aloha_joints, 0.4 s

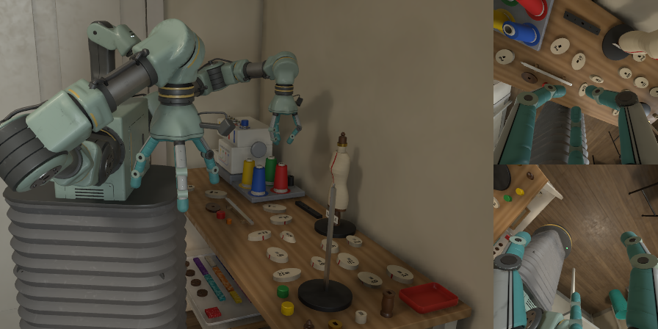R joints 171 74 -130 114 -126 160 -74, 281 -423 395, 0 0 -100, -71 -71 0, 142, tips 0 -82 147, 71 41 147, -71 41 147. L joints 116 55 -101 92 -118 125 -16, 492 359 290, 0 0 -100, 99 -16 0, 35, tips 0 26 146, 22 -13 146, -23 -12 146. Torso joints 310. Base. Camera 422 -1257 696, -3 96 -29, 100 3 3
[2.032, 0.964, -1.765, 1.608, -2.066, 2.175, -0.275, 0.25, 0.000, 0.026, 0.146, 0.022, -0.013, 0.146, -0.023, -0.012, 0.146, 2.988, 1.297, -2.273, 1.997, -2.204, 2.795, -1.299, 1.00, 0.000, -0.082, 0.147, 0.071, 0.041, 0.147, -0.071, 0.041, 0.147, 0.310, 0.000, 0.000, 0.000]

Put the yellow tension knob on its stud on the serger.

[2.027, 0.984, -1.773, 1.590, -2.065, 2.166, -0.305, 0.25, 0.000, 0.025, 0.146, 0.022, -0.013, 0.146, -0.023, -0.012, 0.146, 2.942, 1.274, -2.213, 2.011, -2.166, 2.778, -1.242, 1.00, 0.000, -0.082, 0.147, 0.071, 0.041, 0.147, -0.071, 0.041, 0.147, 0.310, -0.003, -0.045, -0.097]
